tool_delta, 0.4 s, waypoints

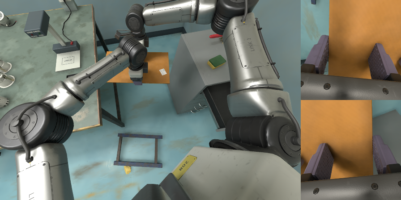R -56 452 438, 0 100 -9, 2 9 100, 65. L -59 452 302, 0 100 9, 2 -9 100, 65. Base. Camera 1345, 0 93 36, 100 0 0

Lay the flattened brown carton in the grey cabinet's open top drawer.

R500495501502500500499 L500504500498500500499 B517490360
